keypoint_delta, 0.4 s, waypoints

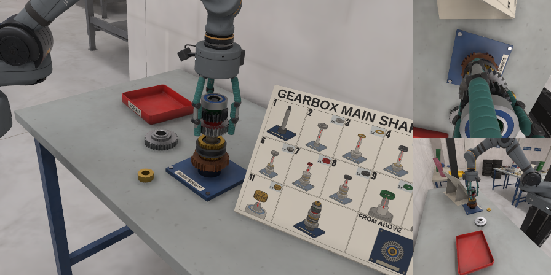R 40 470 888, 0 100 0, 19 0 -98, 78. Camera 614, 3 49 87, 100 -5 0

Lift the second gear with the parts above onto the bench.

R495407496503501490500501509
